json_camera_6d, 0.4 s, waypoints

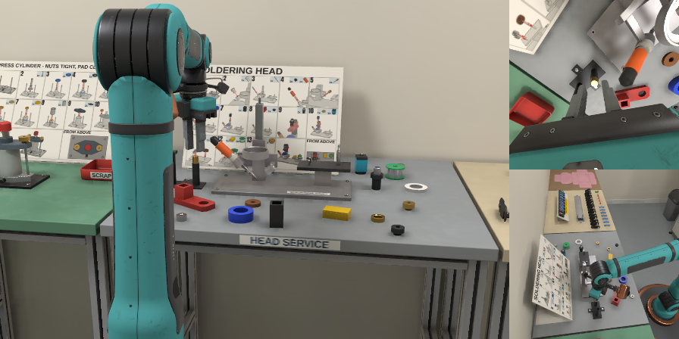R -145 -58 1480, 1 96 28, 76 18 -63, 28. Camera 468, 0 -96 -28
{"arm": {"position": [-0.145, -0.058, 1.480], "rotation": [0.651, -0.220, 0.726, 0.759, 0.179, -0.626], "gripper": 0.028}}

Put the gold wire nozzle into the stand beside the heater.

{"arm": {"position": [-0.145, -0.030, 1.486], "rotation": [0.651, -0.215, 0.728, 0.759, 0.185, -0.624], "gripper": 0.028}}
